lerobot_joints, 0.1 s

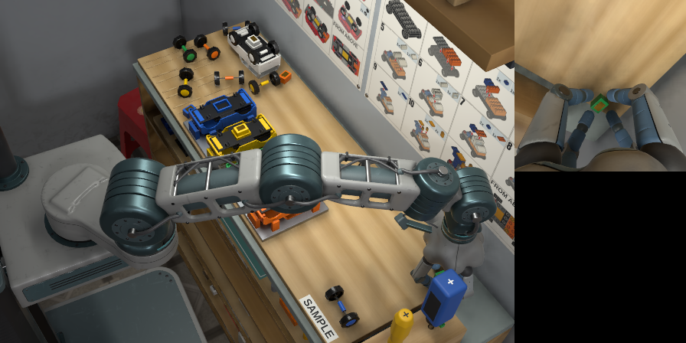R joints 59 -32 62 44 -5 70 -19, 640 -385 42, 8 0 -100, 99 -7 8, 38, tips 0 -28 157, 29 0 158, 0 28 157, -29 0 157. Torso joints 544. Base. Camera 51 -813 1135, 26 57 -78, 91 -42 0
{"j1.pos": 59.3, "j2.pos": -31.7, "j3.pos": 61.9, "j4.pos": 44.2, "j5.pos": -5.4, "j6.pos": 69.9, "j7.pos": -18.8, "grip.pos": 24, "thumb_x.pos": 0.0, "thumb_y.pos": -28.5, "thumb_z.pos": 157.5, "index_x.pos": 28.7, "index_y.pos": 0.0, "index_z.pos": 157.5, "middle_x.pos": 0.0, "middle_y.pos": 28.4, "middle_z.pos": 157.4, "ring_x.pos": -28.8, "ring_y.pos": 0.0, "ring_z.pos": 157.0, "t1.pos": 544.2, "forward.pos": 0.0, "left.pos": 0.0, "turn_left.pos": 0.0}

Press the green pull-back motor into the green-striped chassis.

{"j1.pos": 59.3, "j2.pos": -31.7, "j3.pos": 61.9, "j4.pos": 44.2, "j5.pos": -5.3, "j6.pos": 69.9, "j7.pos": -18.8, "grip.pos": 17, "thumb_x.pos": 0.0, "thumb_y.pos": -23.6, "thumb_z.pos": 157.5, "index_x.pos": 23.8, "index_y.pos": 0.0, "index_z.pos": 157.5, "middle_x.pos": 0.0, "middle_y.pos": 23.5, "middle_z.pos": 157.4, "ring_x.pos": -24.9, "ring_y.pos": 0.0, "ring_z.pos": 157.0, "t1.pos": 544.1, "forward.pos": 0.1, "left.pos": 0.0, "turn_left.pos": 0.0}
